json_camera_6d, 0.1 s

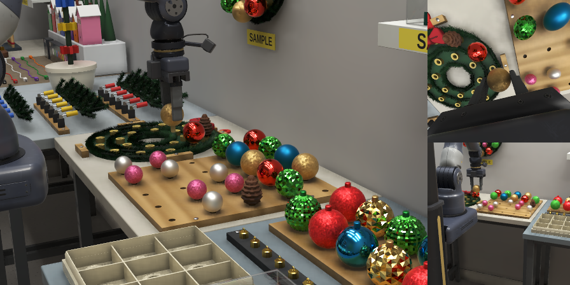R -88 -64 1507, 4 96 26, 39 23 -89, 49. Base. Camera 423, -4 -96 -26
{"arm": {"position": [-0.088, -0.064, 1.507], "rotation": [0.919, -0.140, 0.368, 0.391, 0.225, -0.892], "gripper": 0.049}, "base": [0.000, 0.000, 0.000]}

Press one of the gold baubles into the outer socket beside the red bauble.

{"arm": {"position": [-0.096, -0.060, 1.526], "rotation": [0.919, -0.141, 0.367, 0.391, 0.230, -0.891], "gripper": 0.046}, "base": [0.000, 0.000, 0.000]}
